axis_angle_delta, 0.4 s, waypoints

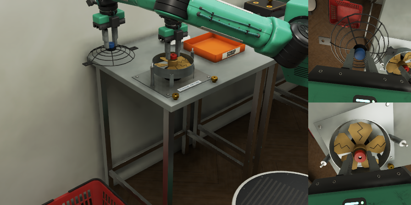R 561 195 105, -1 0 -100, -32 -95 0, 37. L 702 401 187, -1 0 -100, -22 -97 1, 27. Base. Camera -287 1439 789, 52 -68 -52, -80 -60 0

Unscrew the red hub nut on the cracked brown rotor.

right position: -0.1 -0.1 0.0; rotation: 0.00 0.00 -1.00 52.5
left position: 0.0 0.0 0.0; rotation: 0.40 0.88 0.25 0.1; gripper: 0.0
base: 0.0 0.0 0.0
